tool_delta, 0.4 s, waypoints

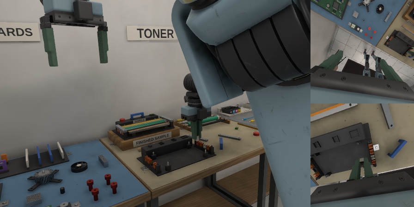R 147 309 820, 0 100 1, 88 -1 48, 11. L -166 -3 500, 0 100 0, 69 0 73, 110. Base. Camera 384, -1 21 98, 100 5 0

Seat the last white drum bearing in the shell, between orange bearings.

R486342501501500497489 L500500500500500500500 B500500500
